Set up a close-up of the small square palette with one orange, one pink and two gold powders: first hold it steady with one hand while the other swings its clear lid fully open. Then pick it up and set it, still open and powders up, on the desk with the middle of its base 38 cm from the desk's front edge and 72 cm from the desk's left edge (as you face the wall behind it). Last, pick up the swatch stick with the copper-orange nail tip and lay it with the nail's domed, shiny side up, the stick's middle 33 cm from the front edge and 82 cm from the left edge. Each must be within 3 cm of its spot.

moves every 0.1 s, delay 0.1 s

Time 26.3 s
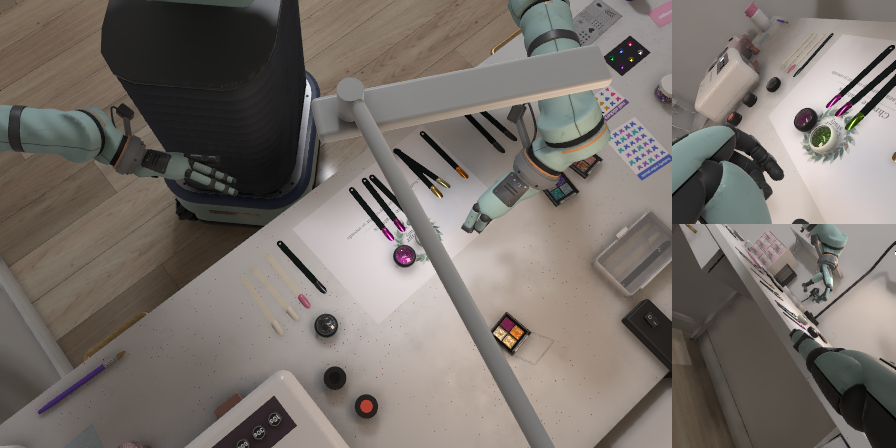C570 R437730349533594491590466475022t547587563i522618585m504626589e331677362 L554709330500600499574501567022t513487591i514441592m505463562e564670413

L495505546502503500500t500500499i500502499
L495506539501503500500t500504500i500502500
L496505532501503501500t500501500
L497503523
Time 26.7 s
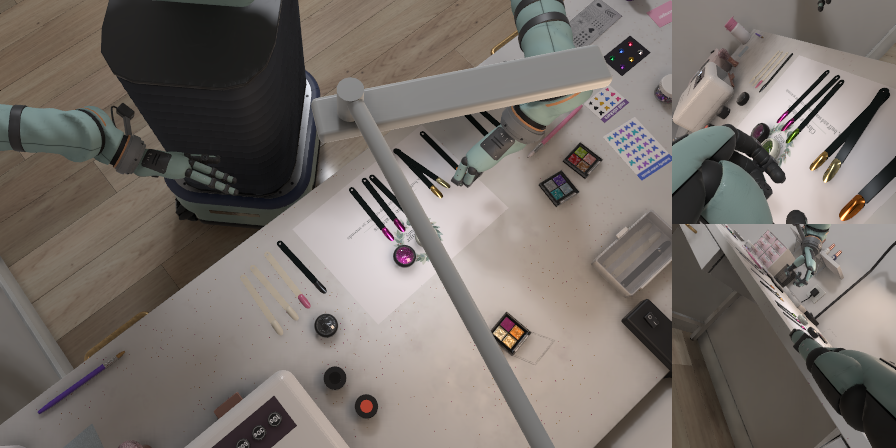C570 R438730350533594491590466475022t547587563i522618585m504626589e331677362 L552712348500600499576500564018t513484591i514443591m505463562e562673432

L499500511t501496500
L499499504t501496500
Lt500498499i500503499m500500499
Lt500499500i500501500m500500501
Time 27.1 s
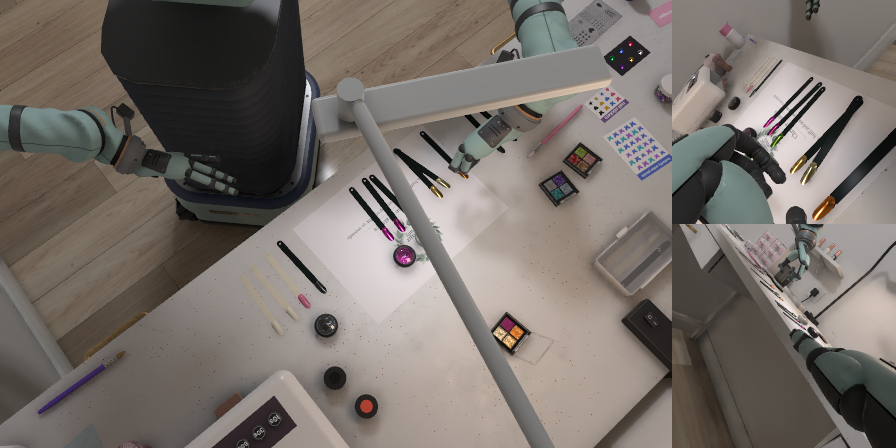C570 R438730349533594491590466475022t547587563i522618585m504626589e331677361 L552713353499600500577500564014t514480591i514443592m505463562e561674437

L503499499501502498500i500501500m501500500
L510503496503506496500t500498500i500499500m500500501
L514507493505509494500
L514510492506509493500t500499500
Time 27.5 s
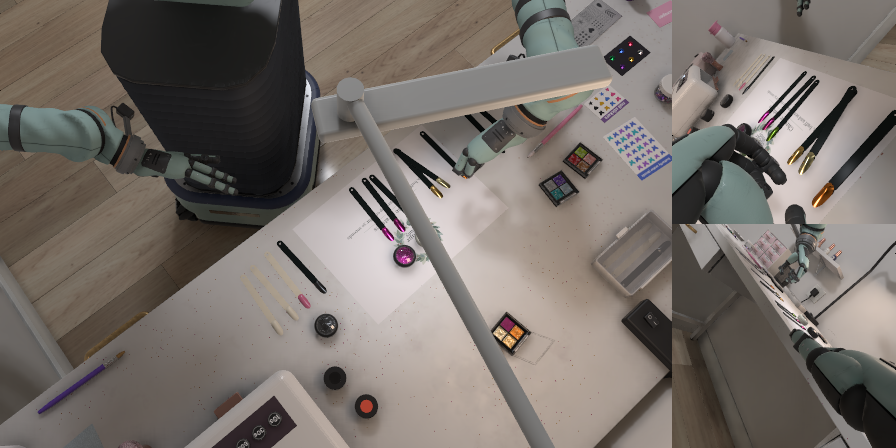C570 R437730350533594491590466475022t547587563i522618585m504626589e331677362 L555715351503600504581495559012t514478590i514444592m505463562e562673434

L512511494506508494500
L509513497505507495500
L505513499503506496500
L502510500
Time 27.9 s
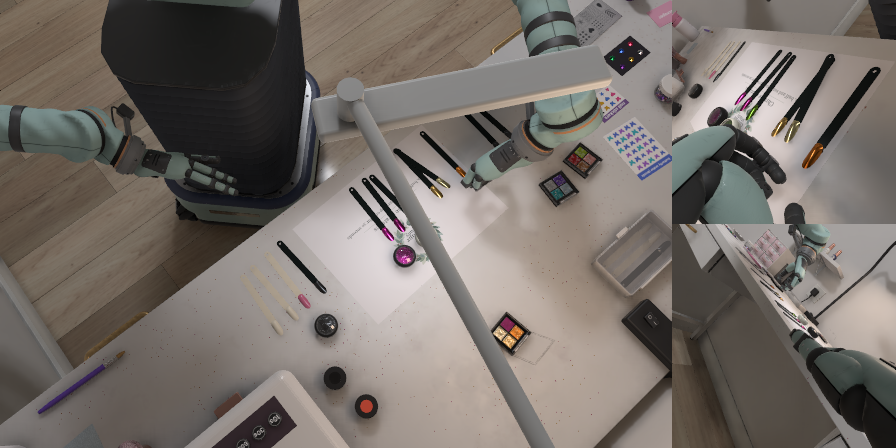C570 R438730349533594491590466475022t547587563i522618585m504626589e331677362 L560721349512599511587484548012t514478590i514444591m505463563e564670425

L499506502
L497501504
L495498506500500499500
L494498507
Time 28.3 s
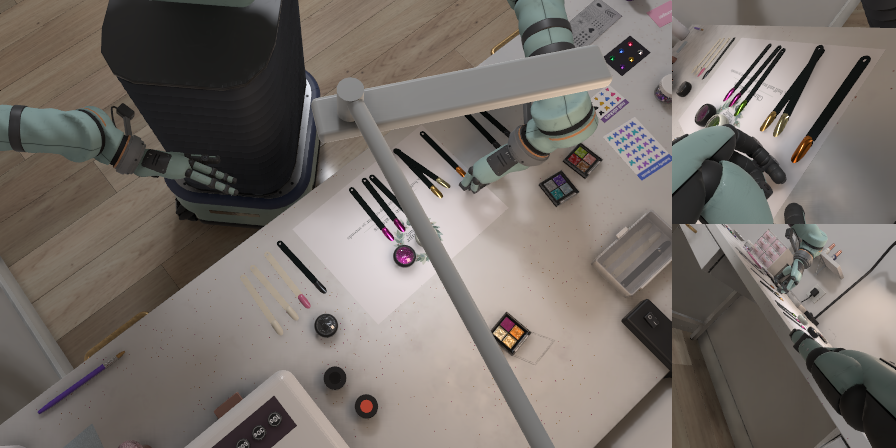C570 R438730349533594491590466475022t547587563i522618585m504626589e331677362 L560724350513598511587483546012t514478590i514444591m505463563e564672424

L493498508
L493498509
L493498509
L493499509
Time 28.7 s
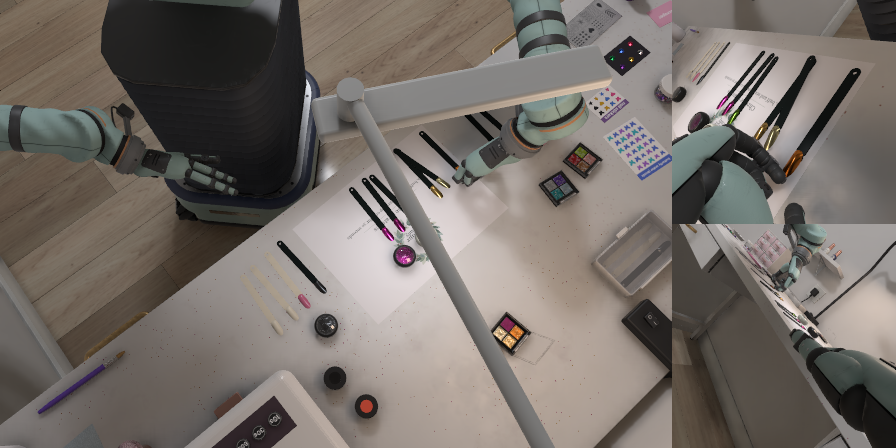C570 R437730349533594491590466475022t547587563i522618585m504626589e331677362 L558724353514598511587482546012t514478590i514444591m505463563e563672427

L493498508
L493498508
L493498508
L493498508
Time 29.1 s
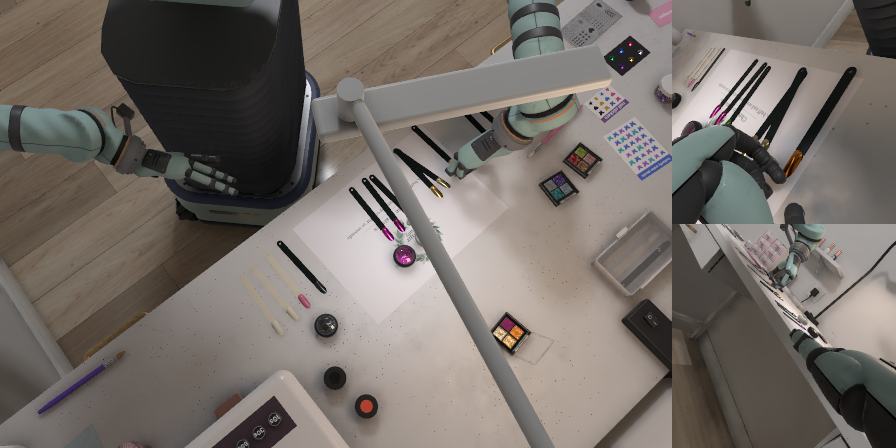C570 R438730349533594491590466475022t547587563i522618585m504626589e331677362 L555724356514598511587482546012t514478590i514444591m505463563e563672431

L494495507
L495487504
L492483506499498501500
L484484513496494504500
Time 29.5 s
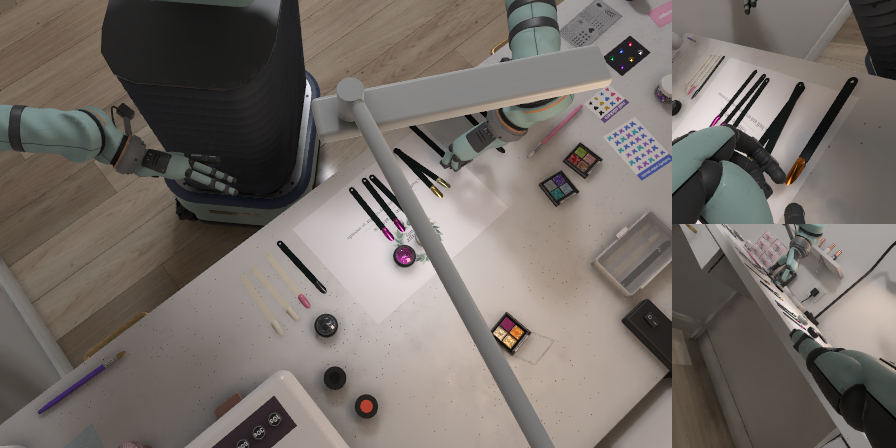C570 R438730349533594491590466475022t547587563i522618585m504626589e331677362 L553721358514598511587482546012t514478590i514444591m505463563e562671434

L478488519494491506500e488512531
L474493523493489507500e482518537
L474497524494489506500e480516535
L476499521496492505500
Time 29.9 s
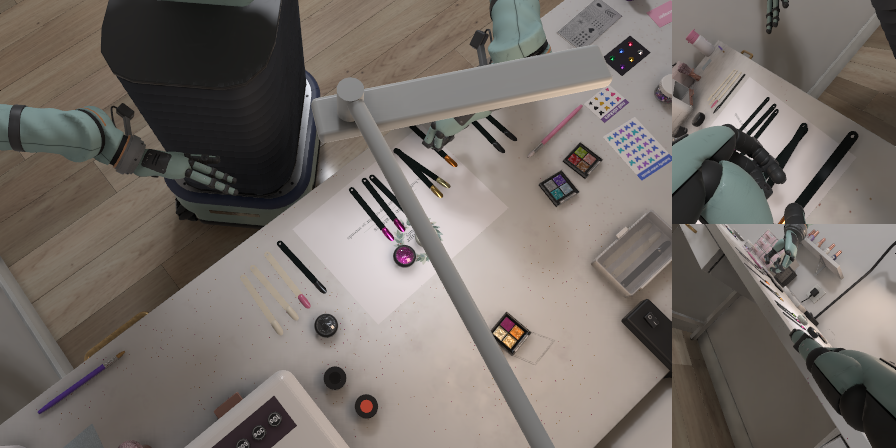C570 R437730350533594491590466475022t547587563i522618585m504626589e331677362 L542717367504600503580494560012t514478590i514444591m505463563e557674447

L483500514497496503500
L492500507499498502500
L498499502
hold
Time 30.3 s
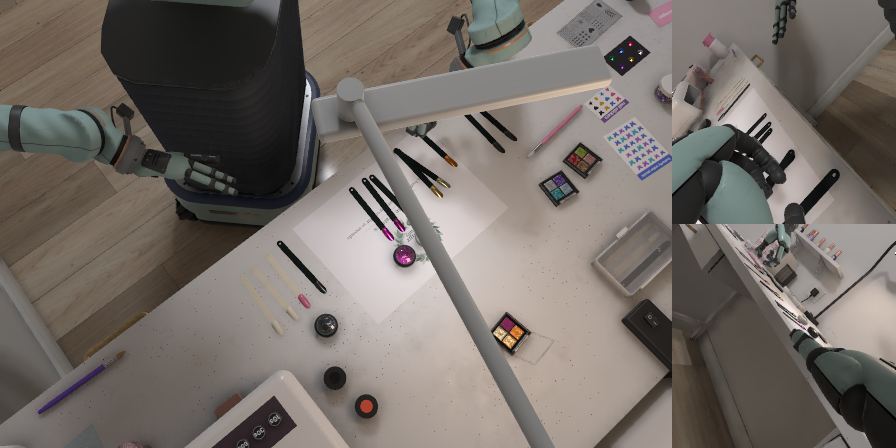C570 R437730349533594491590466475022t547587563i522618585m504626589e331677361 L536717371500600500576500565012t514478590i514444591m505463563e551678457

hold
L491502508499499500500
L485506513499497500500
L488510511500497500500
